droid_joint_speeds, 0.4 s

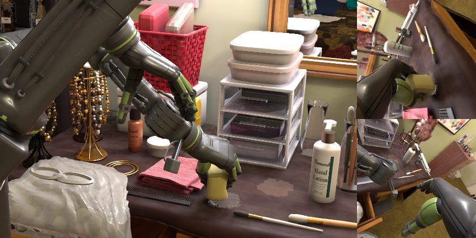R joints 138 5 -102 114 -84 76 -73, 355 67 1113, 0 0 -100, 100 0 0, 96, tips 15 -12 123, 21 106 124, 4 106 125, -13 107 122, -28 104 102. L joints 98 42 -122 109 32 -60 62, 552 215 888, 25 41 -88, -91 40 -7, 23, tips 16 -24 125, 21 -62 126, 4 -61 126, -13 -56 122, -28 -57 109. Torso joints 410. Camera 97 -798 1410, 31 89 -32, 95 -32 2

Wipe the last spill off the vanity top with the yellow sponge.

[0.00, 0.00, 0.00, 0.00, 0.00, 0.00, 0.00, 0.00, 0.000, 0.000, 0.000, 0.000, 0.000, 0.000, 0.000, 0.000, 0.000, 0.000, 0.000, 0.000, 0.000, 0.000, 0.000, -0.13, -0.06, 0.01, -0.06, -0.11, -0.01, 0.08, 0.92, 0.000, 0.000, 0.000, 0.000, 0.000, 0.000, 0.000, 0.000, 0.000, 0.000, 0.000, 0.000, 0.000, 0.000, 0.000, 0.001]
